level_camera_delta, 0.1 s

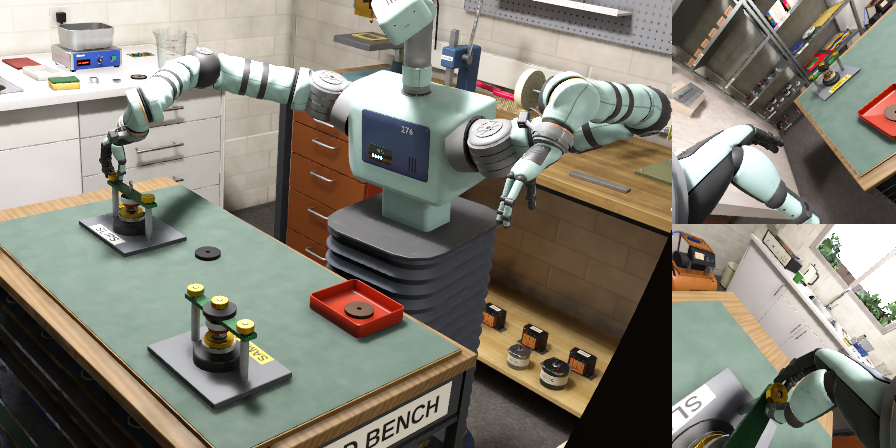R -436 639 1668, 0 100 -1, -73 0 68, 21, tips 12 23 105, 20 57 106, 5 56 105. L 333 486 1224, 0 100 0, 65 0 76, 81, tips 13 10 103, 18 -89 104, 3 -90 105. Camera 767, 3 40 92, 100 -7 0

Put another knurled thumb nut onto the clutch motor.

R500500500501509499502t500499500i500501500m500501500 L500500500
